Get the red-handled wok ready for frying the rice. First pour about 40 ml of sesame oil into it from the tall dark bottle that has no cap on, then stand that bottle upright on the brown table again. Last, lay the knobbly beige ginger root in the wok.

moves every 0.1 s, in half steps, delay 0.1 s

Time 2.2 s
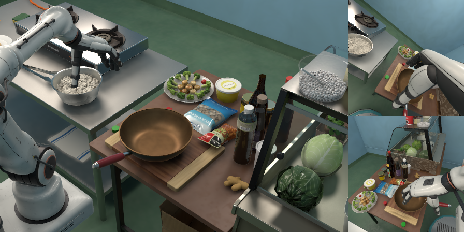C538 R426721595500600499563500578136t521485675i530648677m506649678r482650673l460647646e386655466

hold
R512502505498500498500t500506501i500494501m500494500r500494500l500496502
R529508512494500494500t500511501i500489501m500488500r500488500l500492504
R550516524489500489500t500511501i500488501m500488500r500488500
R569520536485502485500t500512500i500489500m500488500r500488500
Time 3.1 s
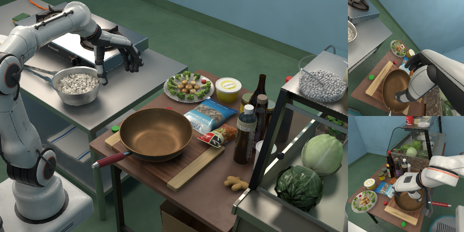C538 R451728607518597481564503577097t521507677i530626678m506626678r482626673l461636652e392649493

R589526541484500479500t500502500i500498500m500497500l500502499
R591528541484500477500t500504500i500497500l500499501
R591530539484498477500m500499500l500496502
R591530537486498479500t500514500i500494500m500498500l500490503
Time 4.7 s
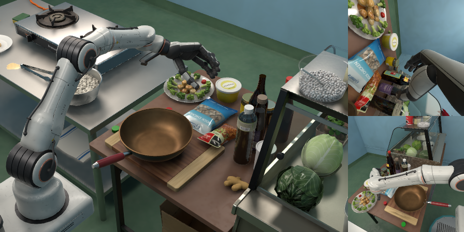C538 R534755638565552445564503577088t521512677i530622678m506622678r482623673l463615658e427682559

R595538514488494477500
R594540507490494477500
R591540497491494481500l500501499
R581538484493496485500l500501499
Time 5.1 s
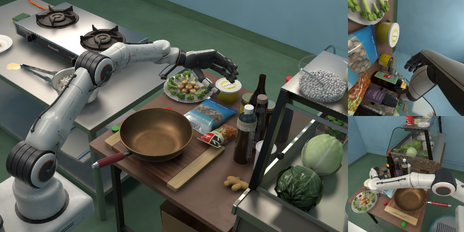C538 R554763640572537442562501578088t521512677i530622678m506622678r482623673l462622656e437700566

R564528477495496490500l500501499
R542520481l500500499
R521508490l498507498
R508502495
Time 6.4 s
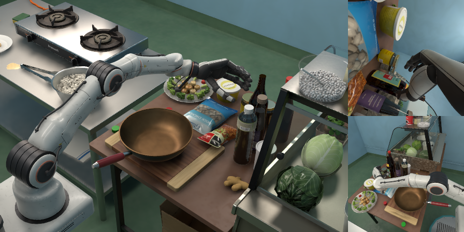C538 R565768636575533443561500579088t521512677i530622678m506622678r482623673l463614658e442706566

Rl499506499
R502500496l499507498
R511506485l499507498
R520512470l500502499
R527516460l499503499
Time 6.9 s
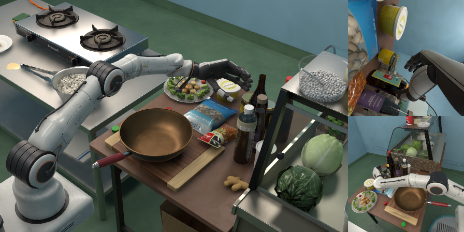C538 R566769634575533442561500579088t521512677i530622678m506622678r482623673l463617657e443705564

R529518460l498506498
R529518464
R526514470
R524512474l499507498
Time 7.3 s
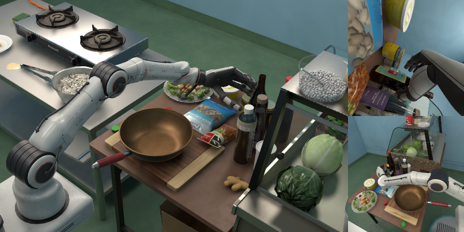C538 R573773626575533443561500579088t521512677i530622678m506622678r482623673l463617658e447705562

R524510476
R524510478
R524510478
R520510481
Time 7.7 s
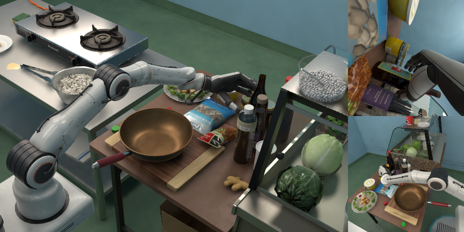C538 R578776621575533442561500579088t521512677i530622678m506622678r482623673l463618657e449707560

R517506485
R509502491
hold
R498498498
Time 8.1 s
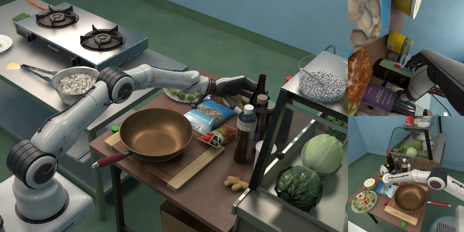C538 R582778619575533442561500579088t521512677i530622678m506622678r482623673l463618657e451708559

hold
Rt500503500i500498500m500497500r500497500l498507498
R498498502t500508500i500493500m500491500r500491500l498502498
Rt500504500i500496500m500495500r500495500l498505498
Rt500504500i500496500m500495500r500495500
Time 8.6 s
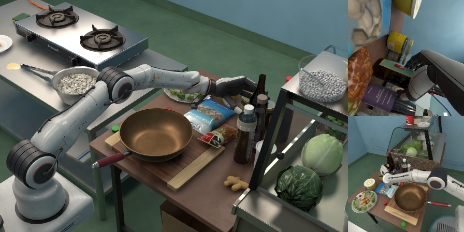C538 R581778619575533443561500579079t521516677i530618678m506616678r482617673l462620657e451708559

Rt500503500i500496500m500495500r500495500l499499499
hold
Rt500504500i500495500m500501500r500495500l500496500
Rt500504500i500495500m500502500r500501500l500496500
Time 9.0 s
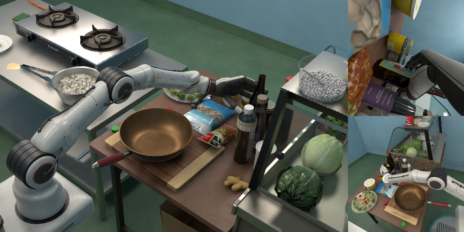C538 R581778619575533443561500579072t521519677i530613678m506612678r482612673l461619655e451708559

Rt500499500i500494500l500495500
Rt500507499i500496499m500496499r500498500l500492500
Rt501522496i500488498m500492498
Rt503536493i500482497m500488498r500495499
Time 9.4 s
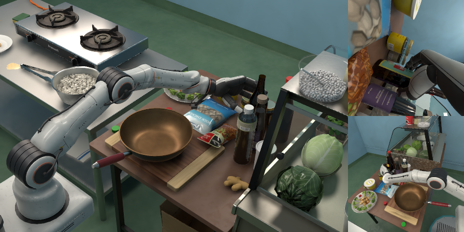C538 R581778619575533443561500579070t521521677i530611678m506613678r482612673l461612655e451708559

Rt503537492i499480497r500495499
Rt503537492i499478496m500488498l500498500
R498494500m500488498
R498478500l500498500
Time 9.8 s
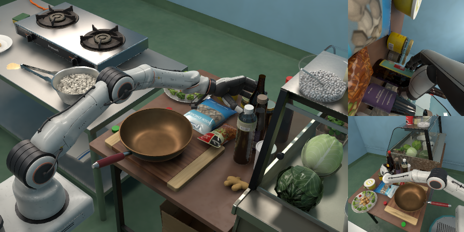C538 R581778619575533442561501579067t522523676i530611678m505612678r482612673l461609655e451708559

R498456500r501495499
R492432505
R479416512t499537491r500496500
R461410517498502502500
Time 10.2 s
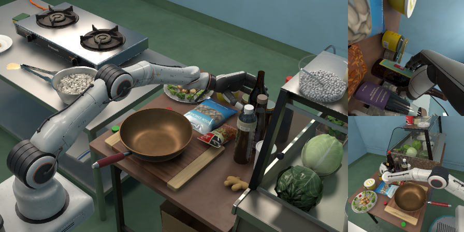C538 R580768620575533443561500580067t525523677i530611678m505611678r483610672l461608655e448701558

R445408514496502504500
R428424500493504511500t498537491r500495499
R413438483489506517500
R406456470484506523500
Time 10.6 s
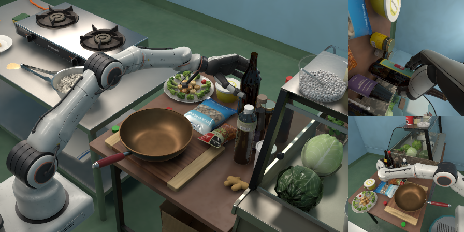C538 R567751621572534440562507578066t524523676i530611678m505611678r482610673l461608655e439687555

R403468464482508525500t497537491r501495499
R401474462484508527500
R401480462484506527500
R399484462484506527500t496537491
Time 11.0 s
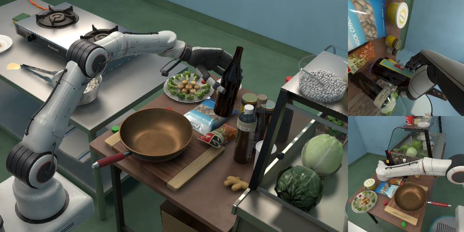C538 R546745614564538433561527574066t524523676i529611678m505611678r482610673l461608655e429674549

R401488460486508527500
R401492460486508529500
R401496460486506529500
R397500462486506529500
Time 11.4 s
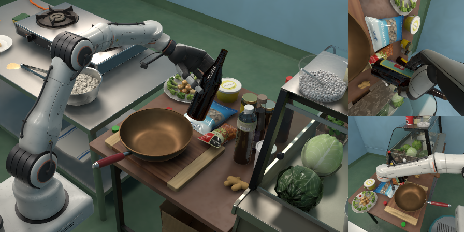C538 R523744605554542427556547569066t523523676i529611678m505611678r482611673l461608655e421666543

R399500462486506527500
R399504462486506529500t496536491m501488497r500495499
R401508460486506529500
R401512462486506529500
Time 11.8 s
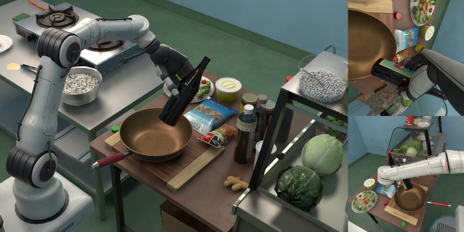C538 R501745596544544422546564562066t523523676i529611678m506611678r482611673l461608655e414661538

R403514462484506529500
R403514460484506529500
R401516458486506529500
R401518458486506529500
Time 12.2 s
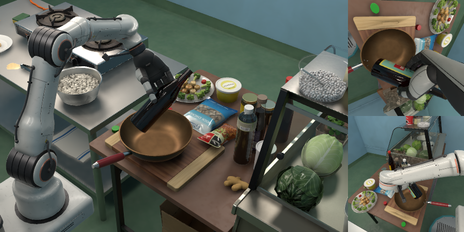C538 R479748587534543416533578553067t522523676i529611678m506611678r482611672l461608655e410658534

R401520460485506531500t496536491
R403518460485506531500
R403518458484506529500
R409516459486504529500
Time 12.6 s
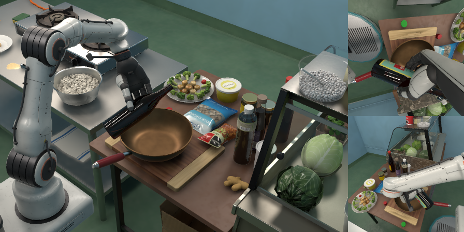C538 R457752578523540411517588544067t521523676i529611678m506612678r482612672l461608655e407657532

R417514465488504527500
R436508473490504519500
R459506483493504511500
R481502490495504508500
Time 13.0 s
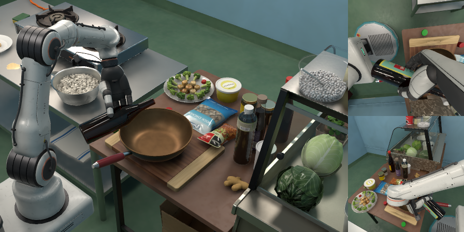C538 R441755572516535408503593536067t520523676i529611678m506612678r482612672l461608655e405656531

hold
R500498498
hold
Rt499536492r501494500
